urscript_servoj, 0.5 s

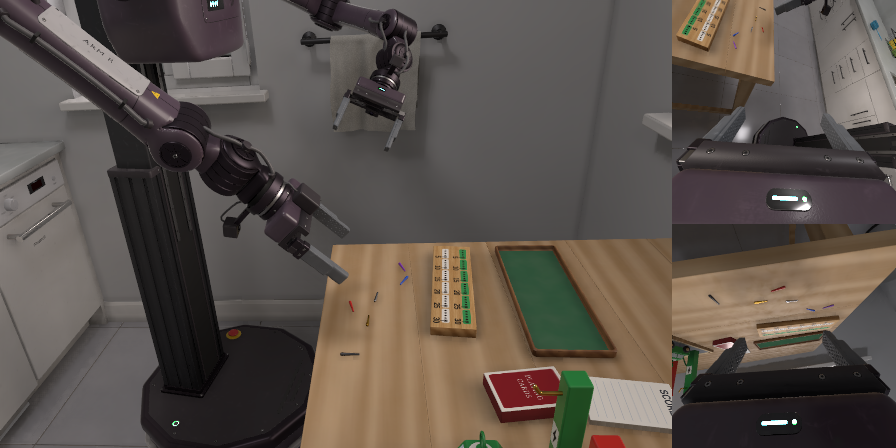R joints 39 91 -90 114 5 -11 -96, 441 -363 109, 67 20 -71, -19 98 10, 110. L joints 51 47 -69 98 -62 20 -124, 403 40 173, -24 -75 -62, -91 -5 40, 110. Torso joints 833. Camera 619 -1031 489, -23 87 -44, 97 23 -6
servoj([0.6741, 1.5806, -1.5685, 1.9812, 0.0820, -0.1989, -1.6737]) # right
rq_move(0) # right
servoj([0.8883, 0.8244, -1.2018, 1.7067, -1.0823, 0.3556, -2.1576]) # left
rq_move(0) # left
set_torso([0.833])

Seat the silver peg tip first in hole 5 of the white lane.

servoj([0.8268, 1.4273, -1.6415, 1.9235, -0.0418, -0.3006, -1.7526]) # right
servoj([0.8866, 0.8247, -1.2024, 1.7080, -1.0807, 0.3541, -2.1581]) # left
set_torso([0.834])
